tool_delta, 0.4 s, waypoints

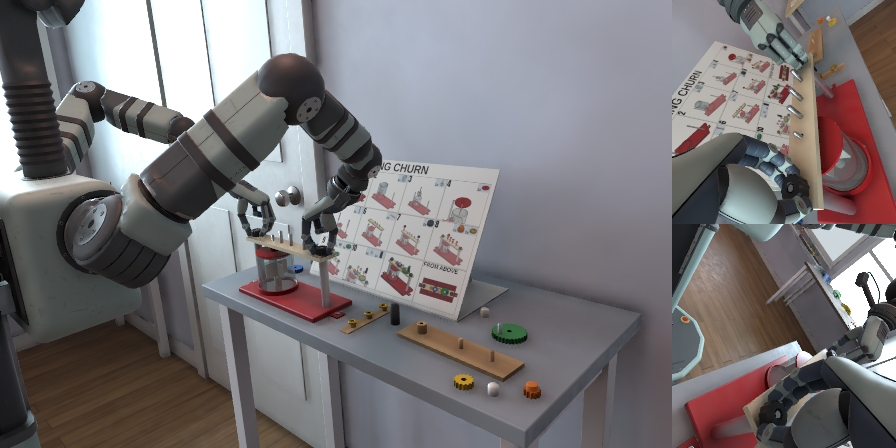R -53 332 996, 0 100 1, -87 0 48, 18, tips 12 22 104, 21 52 105, 5 53 105, -8 34 51. L -204 333 1156, -1 100 -1, -99 -1 16, 18, tips 14 -23 104, 21 -53 105, 5 -54 105, -8 -34 50. Base. Camera 469, -2 27 96, 100 7 0

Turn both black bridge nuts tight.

R501500500501499604485t505530488i497487495m499484492r500500498 L500498500499500605486t502468485i497516494m500515493r500500498 B500500500
